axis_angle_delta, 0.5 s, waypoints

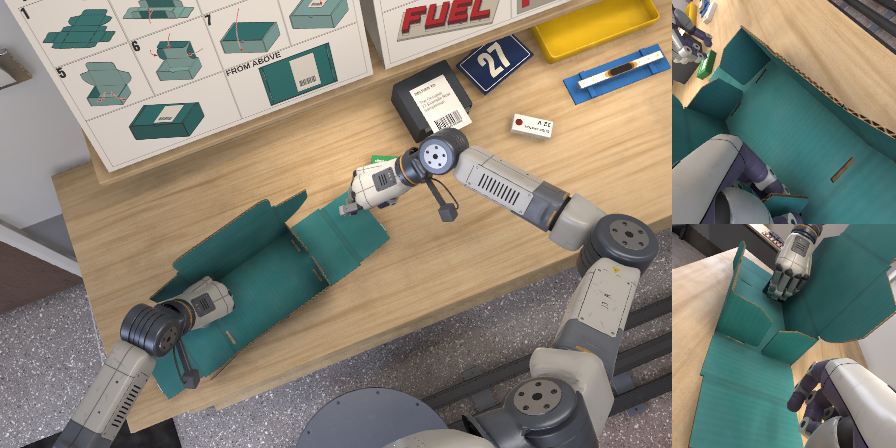R 504 -230 45, 3 18 -98, 21 96 18, 25, tips 17 19 106, 17 74 108, 6 44 75, -10 40 66, -21 39 59. L 480 116 18, 18 12 -98, -2 99 12, 0, tips 15 -38 124, 17 -51 125, 5 -49 123, -12 -46 120, -21 -46 107. Base. Camera 220 -25 1332, 22 -11 -97, -48 -87 -1

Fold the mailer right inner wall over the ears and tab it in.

right position: 0.6 0.2 -4.0; rotation: -0.98 0.18 0.10 4.8; gripper: 2.5; thumb: 0.0 0.0 0.0; index: 0.0 0.0 0.0; middle: 0.0 -0.1 0.0; ring: 0.0 0.0 0.0; little: 0.0 0.0 0.0
left position: -0.1 0.4 -1.8; rotation: 0.31 0.94 0.16 2.6; thumb: 0.4 -2.7 -1.2; index: 0.3 1.5 -0.7; middle: 0.0 0.3 -0.1; ring: 0.0 0.0 0.0; little: -0.7 -0.1 0.1
base: 0.0 0.0 0.0
